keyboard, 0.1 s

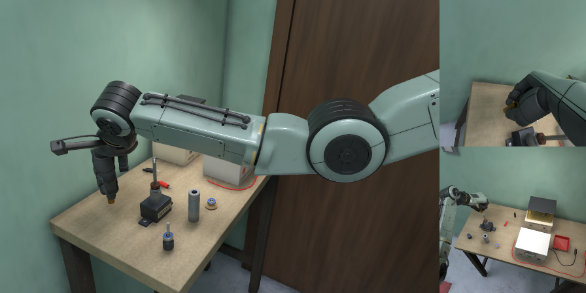R -220 405 556, 1 100 0, -46 1 89, 4, tips 20 44 148, 31 67 150, 8 67 150, -13 51 68. Camera 484, 3 45 89, 100 -6 0

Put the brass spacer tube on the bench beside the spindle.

> f11 s1 x4
